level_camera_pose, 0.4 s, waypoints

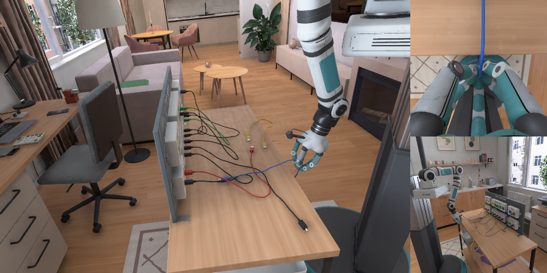R 306 582 764, -33 94 -1, 72 26 64, 2, tips 0 -9 145, 9 -3 145, 6 8 145, -5 8 146, -9 -3 146. Base. Camera 1410, -4 48 87, 100 9 0
R577645441467594499572526564002t500500500i500500500m500500500r500500500l500500500 B500500500

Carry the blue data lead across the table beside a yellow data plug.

R576608440494600501577504563000t500509495i487504492m493490492r508488491l514504491
